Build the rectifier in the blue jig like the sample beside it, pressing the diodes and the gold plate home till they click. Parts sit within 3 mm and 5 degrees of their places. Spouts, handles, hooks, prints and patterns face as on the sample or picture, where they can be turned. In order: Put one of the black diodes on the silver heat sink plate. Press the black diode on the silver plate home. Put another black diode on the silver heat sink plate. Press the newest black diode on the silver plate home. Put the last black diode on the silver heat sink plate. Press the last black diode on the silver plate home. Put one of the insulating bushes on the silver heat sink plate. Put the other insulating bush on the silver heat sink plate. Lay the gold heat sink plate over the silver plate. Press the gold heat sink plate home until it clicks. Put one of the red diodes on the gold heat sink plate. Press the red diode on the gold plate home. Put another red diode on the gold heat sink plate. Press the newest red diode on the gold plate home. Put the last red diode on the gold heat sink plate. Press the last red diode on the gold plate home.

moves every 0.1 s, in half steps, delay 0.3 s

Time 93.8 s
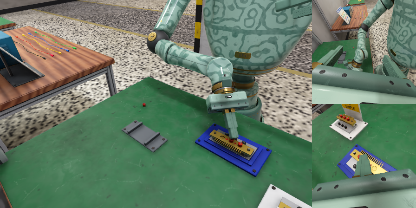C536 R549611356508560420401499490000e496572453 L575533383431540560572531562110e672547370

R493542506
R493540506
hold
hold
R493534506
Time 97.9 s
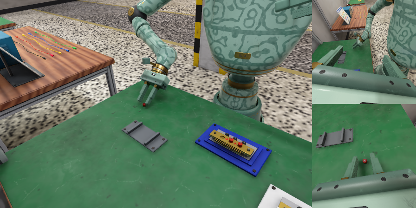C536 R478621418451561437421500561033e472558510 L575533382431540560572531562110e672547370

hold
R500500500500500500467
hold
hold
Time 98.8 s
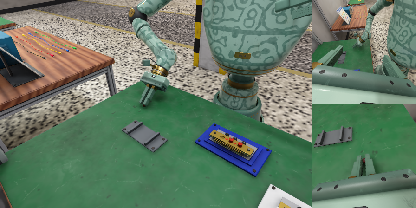C536 R478622418451561437421500561009e472558510 L575533382431540560572531562110e672547370

R512460491
R524448480500498500500
R544444461500488500500
R563448444500480500500
R577462433500476500500
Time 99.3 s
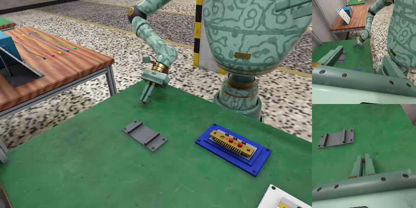C536 R479617417451561437421500561009e471557510 L575533382431540560572531562110e672547370

R585478425500472500500
R588488422500470500500
R589494424500470500500
R589498424498470500500
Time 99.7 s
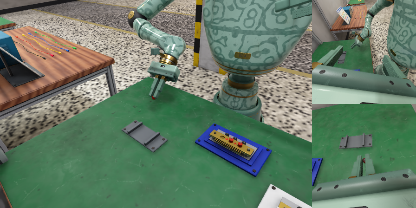C536 R491607406459561432414500551009e473562502 L575533382431540560572531562110e672547370

R589500424498472499500
R589500424500472498500
R589500424500470500500
R585504426500470500500
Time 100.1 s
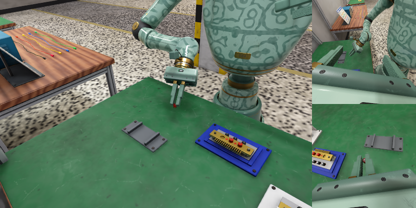C536 R513605387477561424404499528009e480571482 L575533382431540560572531562110e672547370

R582508431500472500500
R569512443500478498500
R553516455500482498500
R532518472500488500500
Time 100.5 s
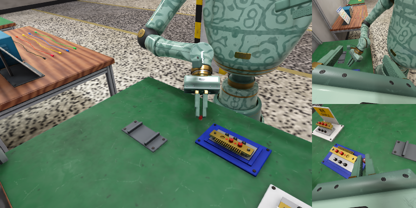C536 R530605372491561421400499510009e486572469 L575533382431540560572531562110e672547370

R517516486500492500500
hold
R500502500
hold
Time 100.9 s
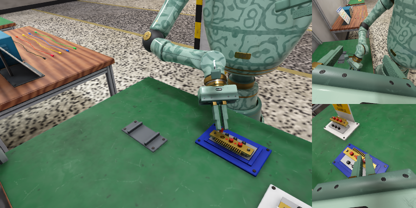C536 R542608361502561421400498496009e491572458 L575533382431540560572531562110e672547370

hold
R500506502
R500510502
R500510500
R500508500
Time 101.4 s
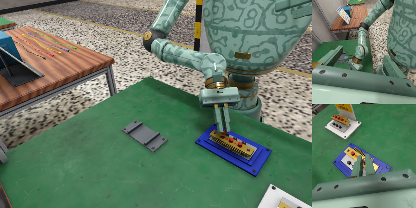C536 R543610360504561421400499494009e492572458 L575533382431540560572531562110e672547370

R500506502
R500506502
R500506500
R500506500
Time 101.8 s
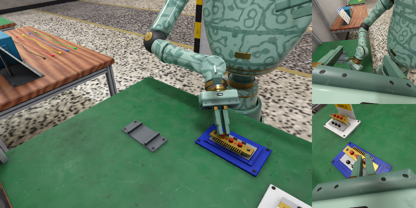C536 R543612360504561421400499494009e492573458 L575533382431540560572531562110e672547370

hold
hold
R500502502502500500511
hold
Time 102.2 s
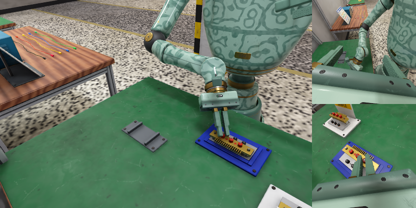C536 R543613360504560420400499494009e493573458 L575533382431540560572531562110e672547370

hold
hold
R500494500
R500488500
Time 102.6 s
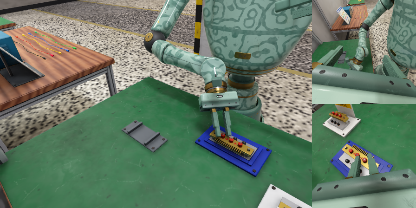C536 R543613361504561421400499494020e493573458 L575533382431540560572531562110e672547370

R500484500
R500482500
R500484502500500500480
R500490502
R499496502
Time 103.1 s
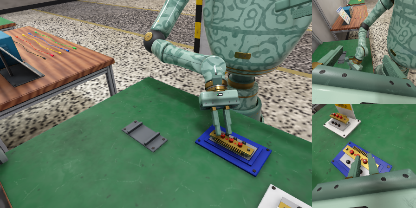C536 R543611360504561421400499494020e492572458 L575533382431540560572531562110e672547370

R499500502
R500504502
R500508502
R500512502
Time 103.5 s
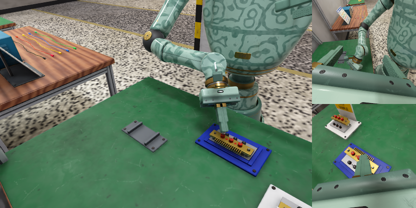C536 R543609361504561421400499494000e492572458 L575533382431540560572531562110e672547370

R500516502
R500520502
R500528502
R499534502
